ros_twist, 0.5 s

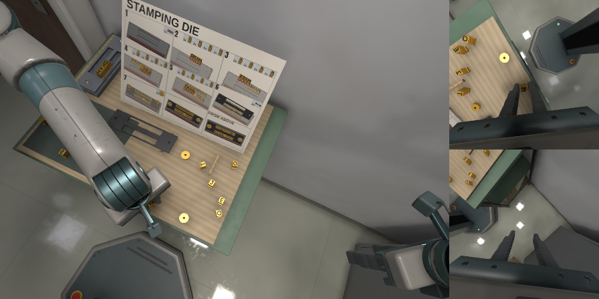R 511 -475 205, 0 1 -100, 61 -79 0, 50. L 396 -4 46, 0 0 -100, -95 33 0, 26. Base. Camera 381 -155 717, 35 7 -94, 46 -88 10

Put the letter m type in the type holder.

right_twist: {linear: {x: 0.000, y: 0.000, z: 0.000}, angular: {x: 0.00, y: 0.00, z: 0.00}}
right_gripper: {position: 0.050}
left_twist: {linear: {x: 0.001, y: -0.002, z: -0.004}, angular: {x: 0.00, y: -0.01, z: 0.00}}
left_gripper: {position: 0.000}
cmd_vel: {linear: {x: 0.000, y: 0.000}, angular: {z: 0.000}}
